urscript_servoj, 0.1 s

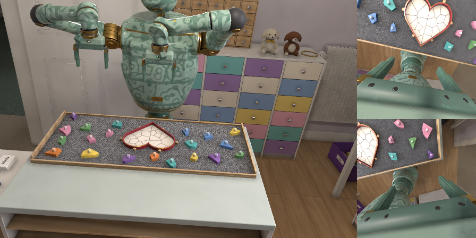R joints 145 68 -107 134 162 -120 107, 313 -270 258, 0 0 -100, 0 -100 0, 110. L joints 133 17 -102 113 149 -92 117, 350 19 228, -1 0 -100, 0 -100 0, 110. Torso joints 316. Base. Camera 1533 108 734, -86 1 -51, -3 100 6
servoj([2.5322, 1.1781, -1.8729, 2.3438, 2.8272, -2.0932, 1.8668]) # right
rq_move(0) # right
servoj([2.3206, 0.2902, -1.7777, 1.9797, 2.5965, -1.6007, 2.0377]) # left
rq_move(0) # left
set_torso([0.316])
set_base([0.000, 0.000, 0.0000])

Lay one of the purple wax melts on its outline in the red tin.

servoj([2.6473, 1.1759, -1.9457, 2.3544, 2.8503, -2.0735, 1.8483]) # right
servoj([2.3703, 0.2884, -1.7771, 1.9955, 2.6173, -1.5879, 2.0413]) # left
set_torso([0.293])
